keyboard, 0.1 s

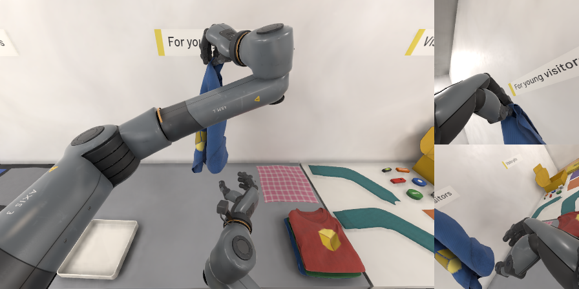R 47 398 372, -41 21 89, 91 0 42, 47, tips 17 15 123, 26 79 125, 6 78 125, -15 79 121. L -6 82 540, -33 63 70, 50 75 -44, 0, tips 14 -39 123, 24 -51 125, 6 -53 125, -13 -48 121. Base. Head 0 35. Camera 1467, 0 57 82, 100 0 0

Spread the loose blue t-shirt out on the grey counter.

R> a6 w3 e1 z4
